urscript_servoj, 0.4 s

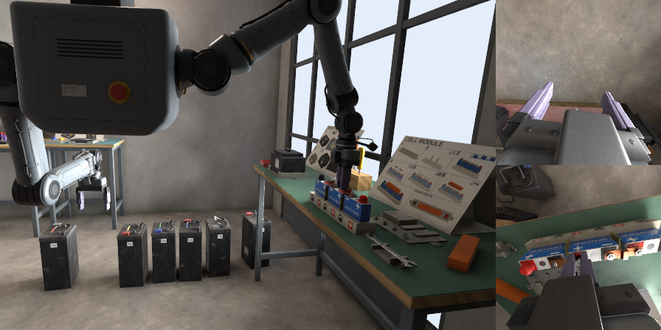R joints -5 130 -65 107 -15 23 1, 169 -679 935, 0 0 -100, 99 15 0, 12. L joints 4 1 0 97 5 -100 -5, 454 259 751, 0 0 -100, 0 -100 0, 94. Torso joints 419. Base. Camera -770 -295 1175, 98 -7 -19, -6 -100 3
servoj([-0.0945, 2.2646, -1.1423, 1.8639, -0.2603, 0.4070, 0.0252]) # right
rq_move(222) # right
servoj([0.0660, 0.0144, 0.0042, 1.6843, 0.0791, -1.7508, -0.0827]) # left
rq_move(0) # left
set_torso([0.419])
set_base([0.000, 0.000, 0.0000])

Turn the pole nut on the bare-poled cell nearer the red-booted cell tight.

servoj([0.0356, 2.2157, -1.1441, 1.8443, -0.4020, 0.3961, 0.6200]) # right
rq_move(255) # right
set_base([0.000, 0.000, -0.0001])
